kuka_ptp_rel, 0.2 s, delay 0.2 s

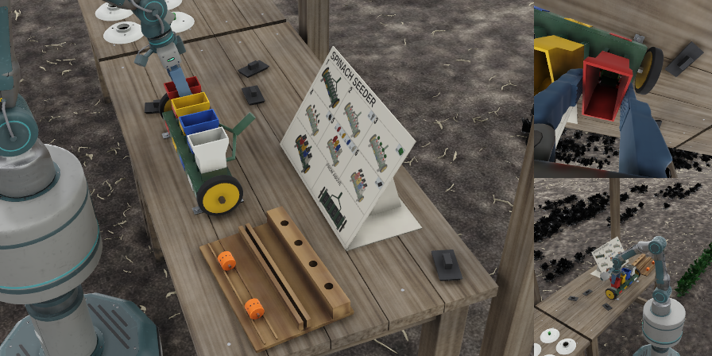R joints 14 4 125 -2 39 9, 457 -110 155, 20 -7 -98, 37 93 1, 56. Torso joints 115. Base. Camera -400 -1503 1196, 48 60 -64, 75 -66 -5

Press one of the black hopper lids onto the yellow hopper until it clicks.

PTP_REL {A1 -0.43, A2 -0.15, A3 -4.41, A4 0.14, A5 4.92, A6 0.25}
